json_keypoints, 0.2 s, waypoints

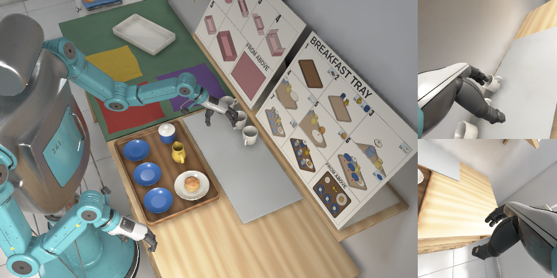R 415 -219 174, 0 0 -100, 100 -6 0, 66, tips 15 6 124, 22 87 126, 4 87 126. L 577 344 124, 14 1 -99, -99 -6 -14, 84, tips 15 3 124, 21 -97 126, 4 -96 125. Base. Camera 746 -767 1392, -12 62 -77, 98 18 -1
{"right": {"points": [415.2, -218.4, 293.5, 372.4, -216.3, 173.5, 458.1, -221.1, 173.6], "thumb": [14.8, 6.4, 124.3], "index": [21.6, 87.4, 125.5], "middle": [3.9, 87.1, 125.6]}, "left": {"points": [559.7, 342.8, 243.0, 525.0, 341.0, 116.8, 628.0, 347.0, 131.5], "thumb": [15.1, 2.9, 124.3], "index": [20.7, -96.5, 125.6], "middle": [4.2, -96.0, 125.0]}, "base": [0.0, 0.0, 0.000]}

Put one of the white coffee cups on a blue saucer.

{"right": {"points": [415.3, -218.6, 293.5, 372.2, -216.3, 173.5, 458.4, -221.2, 173.5], "thumb": [14.7, 6.5, 124.4], "index": [21.5, 87.6, 125.5], "middle": [3.9, 87.3, 125.6]}, "left": {"points": [597.7, 351.2, 237.6, 563.1, 348.2, 111.4, 666.0, 357.4, 126.2], "thumb": [15.1, 3.3, 124.3], "index": [20.7, -96.7, 125.5], "middle": [4.3, -96.5, 125.0]}, "base": [0.0, 0.1, 0.000]}
